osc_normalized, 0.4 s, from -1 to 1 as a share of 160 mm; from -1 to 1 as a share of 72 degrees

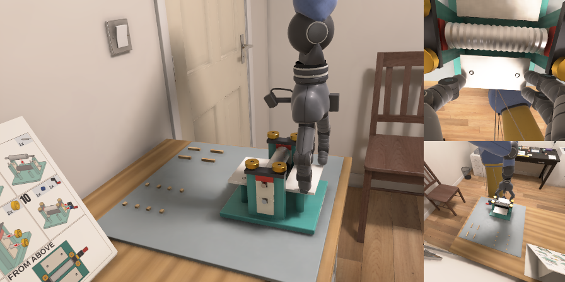R 630 -8 98, -2 1 -100, -38 -92 0, 94, tips 0 -59 176, 15 58 178, -15 58 178. Camera 778 612 429, 7 -92 -38, -100 -4 -8

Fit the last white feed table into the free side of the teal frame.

[0.002, 0.000, 0.104, 0.000, 0.000, 0.000, -0.38, 0.000, -0.028, 0.000, 0.000, 0.028, 0.000, 0.000, 0.028, 0.000]
